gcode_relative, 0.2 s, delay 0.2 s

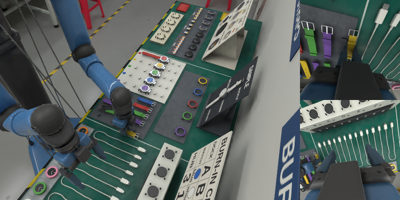R 527 -227 191, 39 0 -92, -2 -100 0, 94. L 472 28 11, 0 0 -100, 9 -100 0, 19. Camera 796 -383 858, -29 56 -78, 88 48 2

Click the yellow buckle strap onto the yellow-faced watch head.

T2 G91 G1 X-0.4 Y0.0 Z6.2 A0.0 B0.0 C0.0 S0.0
